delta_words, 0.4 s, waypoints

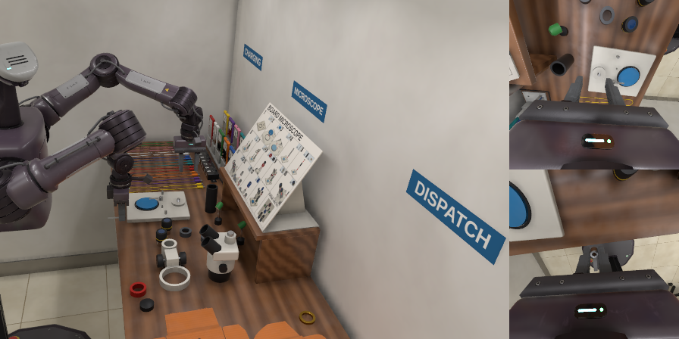R -357 855 1250, 0 100 0, 26 0 -97, 14. L -161 739 1428, 0 100 0, -95 0 -31, 43. Base. Camera 942, 5 45 89, 99 -11 0

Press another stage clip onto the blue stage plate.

R right 2 down 1 away 1 tipaway 0 close 14 L right 2 down 2 away 2 tipaway 0 B553546501
